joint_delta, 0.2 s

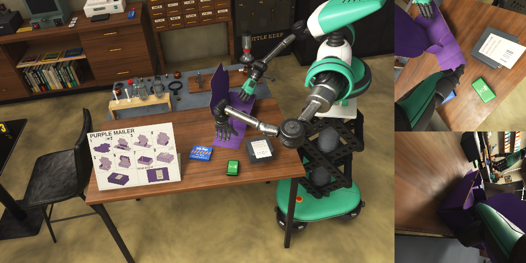R joints 69 54 -95 104 71 -25 -49, 484 -106 832, 50 -1 -87, -2 100 -3, 8, tips 16 36 124, 22 60 125, 4 60 124, -12 58 120, -27 60 109. L joints 55 68 -51 94 81 -88 -61, 454 401 948, -3 50 -86, -14 85 50, 0, tips 64 -96 80, 23 -81 105, 5 -84 111, -13 -79 106, -32 -69 91. Torso joints 301. Base. Camera 82 1451 2069, 32 -66 -67, -94 -33 -12

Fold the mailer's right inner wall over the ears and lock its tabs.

R459514518525352533576492t503525490i499485494m500496498r500498499l500500500 L500499500499500500500500i500500501m500499500r499499501 B500500500
